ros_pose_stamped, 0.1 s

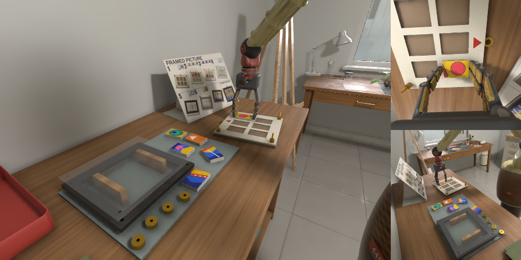R 499 -543 877, 0 0 -100, 98 -20 0, 73. Base. Camera 490 336 1218, 24 -86 -44, -97 -26 -1
pose: {position: {x: 0.4985, y: -0.5430, z: 0.8770}, orientation: {x: -0.776, y: -0.631, z: -0.001, w: 0.002}}
gripper: {position: 0.0732}
base: {forward: 0.0000, left: 0.0000, turn_left: 0.000}

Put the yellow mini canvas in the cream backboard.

pose: {position: {x: 0.5003, y: -0.5420, z: 0.9038}, orientation: {x: -0.773, y: -0.635, z: -0.001, w: 0.003}}
base: {forward: 0.0001, left: 0.0000, turn_left: 0.000}
